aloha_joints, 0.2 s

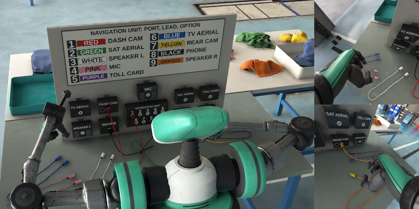R joints 117 73 -109 142 -130 89 -53, 439 -226 140, 27 21 -94, 66 -75 2, 11, tips 18 28 107, 18 66 108, 7 44 74, -10 40 66, -21 39 59. L joints 137 93 -104 117 -99 89 -98, 451 397 252, 12 -41 -91, -62 -75 25, 12, tips 17 -28 107, 17 -66 108, 6 -44 75, -10 -40 66, -22 -39 59. Torso joints 205. Base. Camera -827 368 1272, 79 -23 -57, -25 -97 3
[2.386, 1.615, -1.807, 2.039, -1.724, 1.560, -1.703, 0.12, 0.017, -0.028, 0.107, 0.017, -0.066, 0.108, 0.006, -0.044, 0.075, -0.010, -0.040, 0.066, -0.022, -0.039, 0.059, 2.046, 1.266, -1.901, 2.484, -2.276, 1.547, -0.931, 0.12, 0.018, 0.028, 0.107, 0.018, 0.066, 0.108, 0.007, 0.044, 0.074, -0.010, 0.040, 0.066, -0.021, 0.039, 0.059, 0.205, 0.000, 0.000, 0.000]

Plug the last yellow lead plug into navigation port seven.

[2.393, 1.630, -1.799, 2.054, -1.722, 1.571, -1.704, 0.12, 0.017, -0.028, 0.106, 0.017, -0.067, 0.107, 0.006, -0.043, 0.075, -0.010, -0.041, 0.066, -0.021, -0.039, 0.059, 2.052, 1.277, -1.897, 2.502, -2.274, 1.556, -0.929, 0.12, 0.018, 0.028, 0.107, 0.018, 0.066, 0.108, 0.007, 0.044, 0.073, -0.010, 0.040, 0.066, -0.021, 0.039, 0.058, 0.204, 0.002, 0.000, 0.000]
